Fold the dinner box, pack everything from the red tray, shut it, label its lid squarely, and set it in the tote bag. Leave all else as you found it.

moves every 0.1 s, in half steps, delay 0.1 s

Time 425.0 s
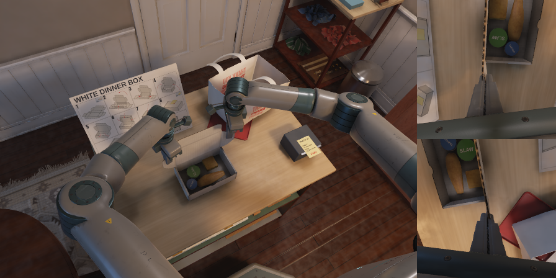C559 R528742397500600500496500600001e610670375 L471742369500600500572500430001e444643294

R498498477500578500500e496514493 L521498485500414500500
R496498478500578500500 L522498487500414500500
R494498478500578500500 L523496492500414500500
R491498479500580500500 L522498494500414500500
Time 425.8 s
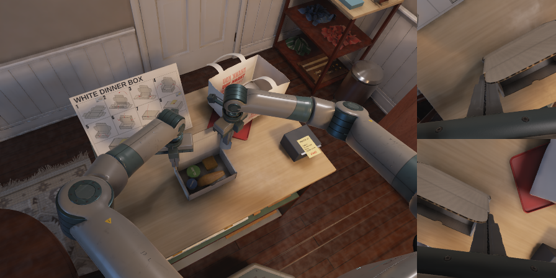C559 R525742390499600503581499559001e609677372 L479742367498600503596501529001e445642294

R497508472524562519500 L527506485527430507500
R505516466537544525500 L523516475542452513500
R514524462550522530500 L522522466552476520500e477516471
R518530464556508530500 L519528462557492526500e481532472
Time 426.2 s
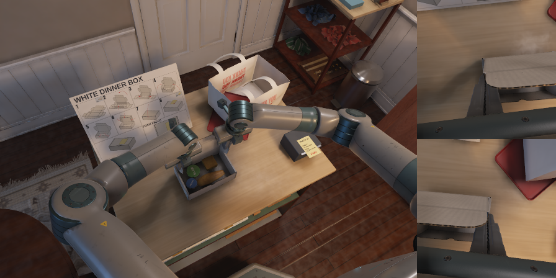C559 R525745385487596526592502538001e617684369 L483745363486595526585498552001e441642290

R520532466558502530500 L519532462557498528500e490556477
R519536470558500530500 L515536467557500528500
R518538474559500528500 L514538473557500528500
R512530478548500523500 L512530478546500523500
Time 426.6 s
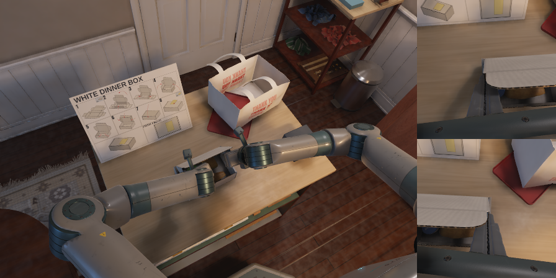C559 R528750381473581552592505539001e629696363 L485750359473580553586495551001e440654286

R508518486 L508518486
hold
R502502499504500501500 L501502498502500501500
hold
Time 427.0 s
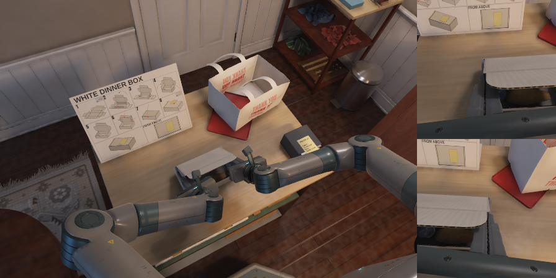C559 R528753379468572562592506540001e632700359 L486753357468572562586494551001e441662284

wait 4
L501498496
hold
hold
R502498501502500501525
hold
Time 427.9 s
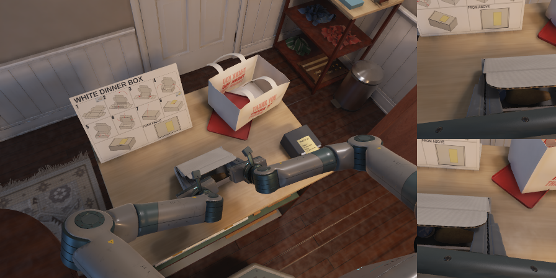C559 R528753379468572562592506540003e632700359 L486753357468572562586494551001e441662284

R501498498
hold
R505488491500498500500
R522458466502492494500e506482514
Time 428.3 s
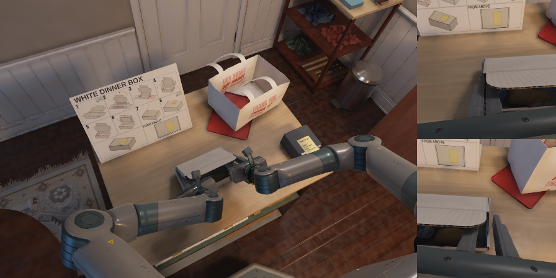C559 R529753379468572562591506540026e632700359 L486753357468572562586494551001e441662284

R539428446506484485508e512468524
R546426452514468473500e513452537
R547444473521456462500e516440542
R544462498523448454500
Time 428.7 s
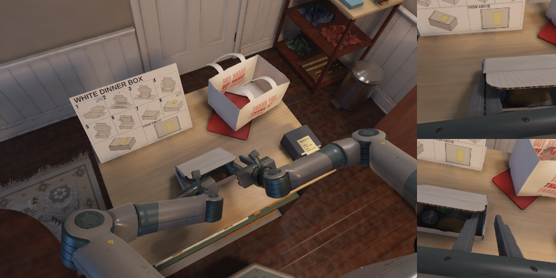C559 R535742372468572562584492554034e634694364 L486753357468572562586494551001e441662284

R542470507524444451500 L501498498
R532474511524444449500
R521478508524444449500
R511482507524444451500e486428538
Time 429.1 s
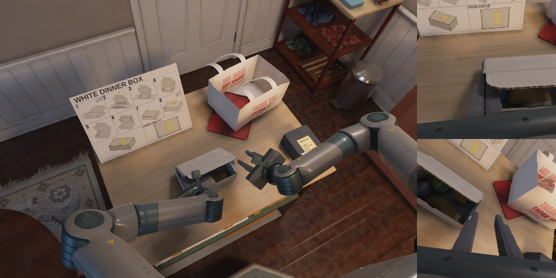C559 R541738374468572562555461574034e637682371 L486753357468572562586494551001e441662284

R501486504524444451500
R495488503524444451500
R492490500524444451500
R490490499524444451500
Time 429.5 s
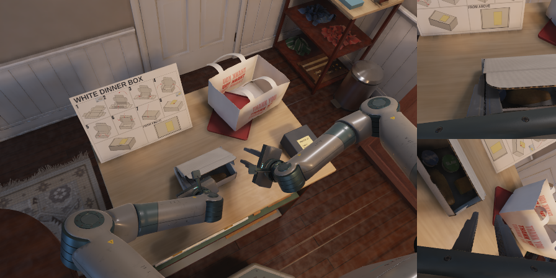C559 R540736374468572562515439578034e632671377 L486753357468572562586494551001e441662284

R486490498523444452500e455436521
R475490493522450456500e441442517
R458490487518458464500e427450511
R423492464513472476500e395480496
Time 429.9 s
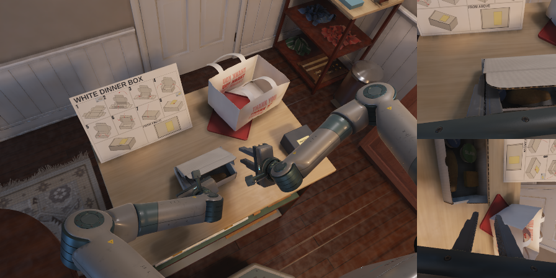C559 R537734374468572562475431568034e623661380 L486753357468572562586494551001e441662284

R403494453506486487500e382502484
R421496456e407510483
hold
hold
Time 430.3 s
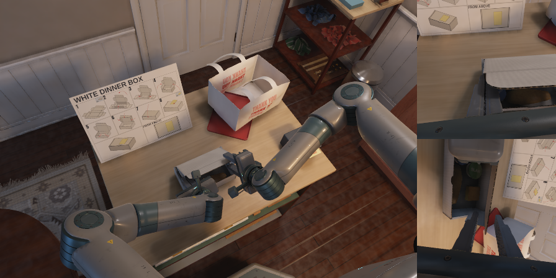C559 R523734367469572562467431564034e607662377 L486753357469572562586494551001e441662284

R502498499
hold
R501498498499500502466
hold
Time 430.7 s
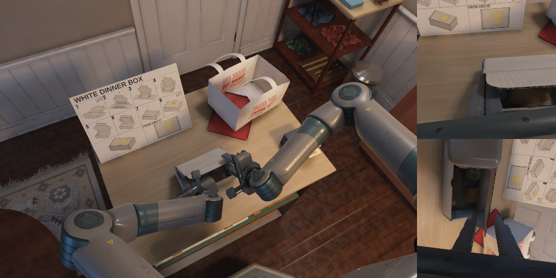C559 R523734367468572562467431564017e607662377 L486753357468572562586494551001e441662284

R501498498
hold
L502498499500500500525
R502500499500500500500
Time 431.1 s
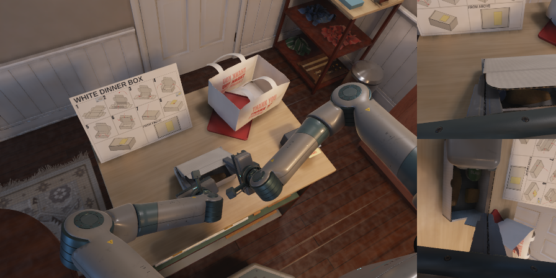C559 R523734367468572562467431564001e607662377 L486753357468572562586494551018e441662284

hold
hold
hold
L504476478494502498500e490474499
L510444449483504493500e474438491
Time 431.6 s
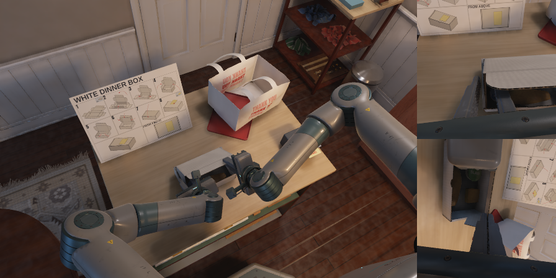C559 R523734367468572562467430564001e607662377 L486752356469573561586494551026e441661284

L486424438472506490500e454402473
L448428448466506489500e441386451
R502502499515500506500 L421450495464506488500e455390461
R505506497535500516500 L420474551466504489500e485410496
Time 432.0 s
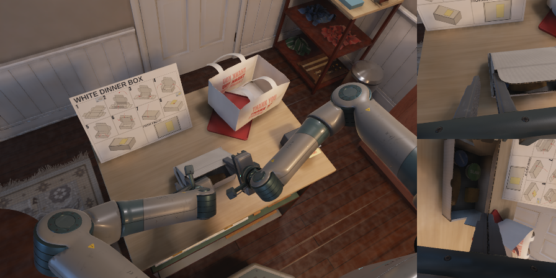C559 R523734367467569565469427561001e607662377 L478741349476585547588499548026e432645278

R504508495553500527500 L446492599468504487500e525434546
R504510495562500531500 L475502624472504488500e550458576
R503510497567500535500e482612445 L516508625478504490500e571484596
R503510497569500535500e505634435 L558516613483502493500e588508605
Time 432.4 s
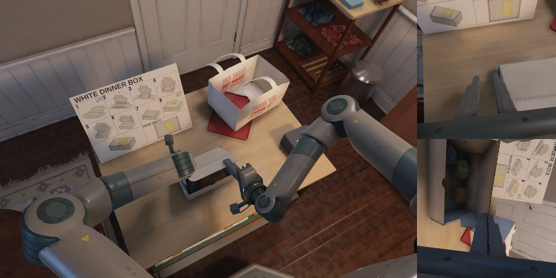C559 R523736367458541581481409536001e603675371 L473742367483593534589500546026e438636287

R503510497569500535500e529646425 L591520601487502494500e600526606
R505510497569502535500e535638418 L606522597491500495540e609536602
R504510499569502535500e536628412 L604532590491500495540e612548593
R502510501568500533500e530618406 L598548583489500495540e617562582
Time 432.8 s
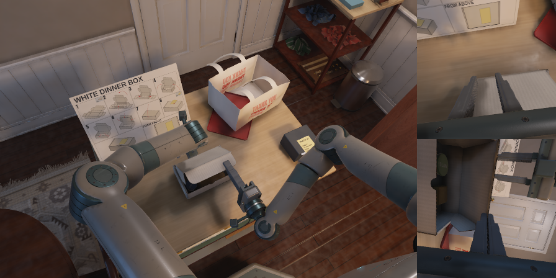C559 R523738368455497589502400498001e607699358 L488746384486595527589500546066e455640305

R500508500555500525500e521588423 L574576562488500492534e605578562
R501506498 L545606533488500492500
R501502496515500506500 L519606505491500494500
L510576486495500496500
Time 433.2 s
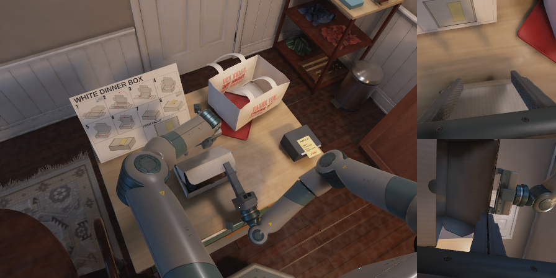C559 R523739368457471585513404474001e610710348 L498761393490598519589500546100e471654313

R501504498496500499500e511504497 L507538481
R500512500487498494514e526508495
R499522504473500486511e547514494
R498530506460500479522e557512497
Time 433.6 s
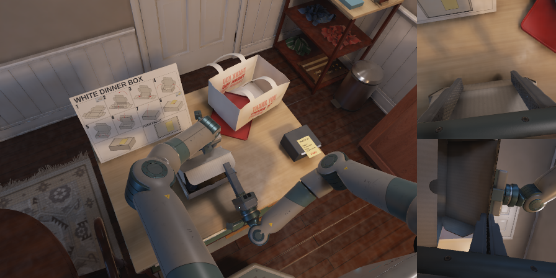C559 R523741368456478587510403480013e614711347 L499766391490598518589500545100e472657313

R498532506449500474500
R499530502443500472515
R503532497438500471500
R505534489436500468510e522472533
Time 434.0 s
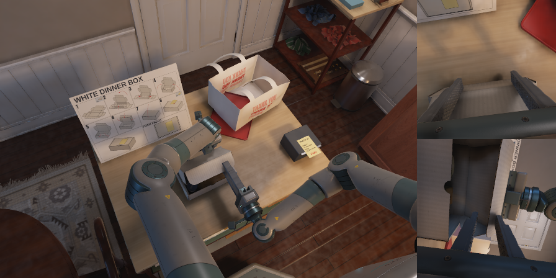C559 R523746368455512589494401511036e622710349 L499766391491598518589500546100e471657312

R509534484436500468500e513470535
R513530476438498469500e508468533
R514532473449498474500
R514534471462500481500
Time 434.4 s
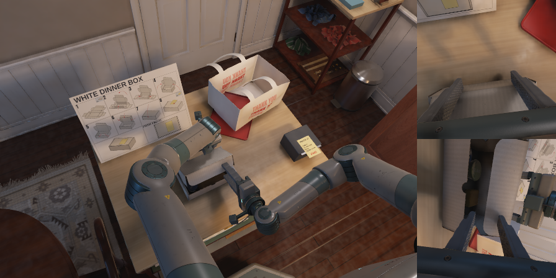C559 R525752365461552576476415546047e624706354 L499766391491598518589500546100e471657312

R513540475478500490500
R510544478
R509544484
R506544485499500498500
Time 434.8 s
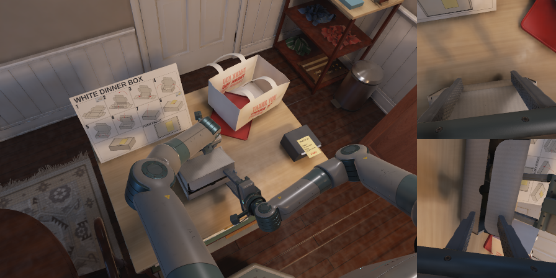C559 R526759361462558572474418552046e625708353 L499766391491598518589500546100e471657312

R506544487
R505544489e499510489
R504536493
hold
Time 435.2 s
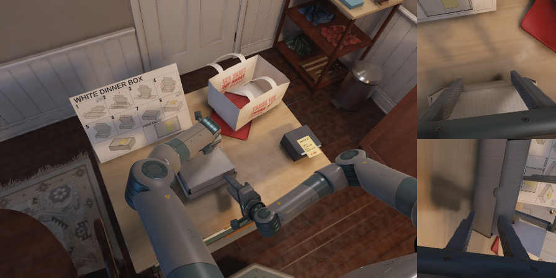C559 R527766359463558572473419552046e625710350 L499766391491598518589500546100e471657312

hold
R501502498
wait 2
R504490493
R506478487
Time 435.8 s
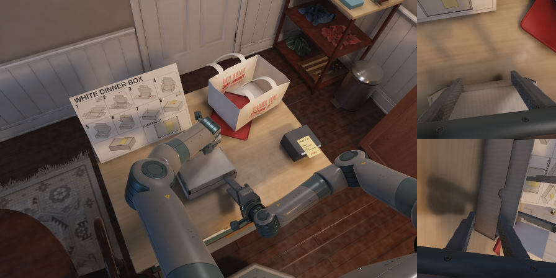C559 R528767359463558572473419552046e625710350 L499766391491598518589500546100e471657312

R505450489
R501432498
R490440520
R482468536e489474526
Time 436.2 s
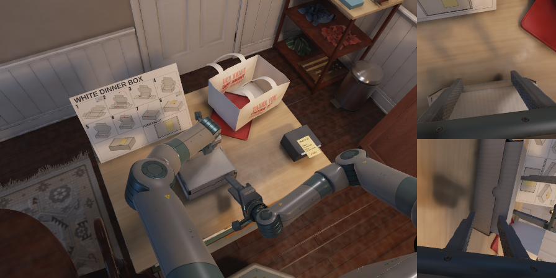C559 R528759358463559572473419552046e626708352 L499766391491598518589500546100e471658312

R482510535
R488542522
R496560507
R500560500
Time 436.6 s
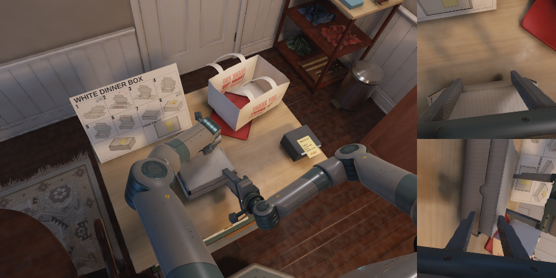C559 R525762364463559572473419552047e624708352 L499766391491598518589500546100e471658312

R501542498
hold
hold
hold
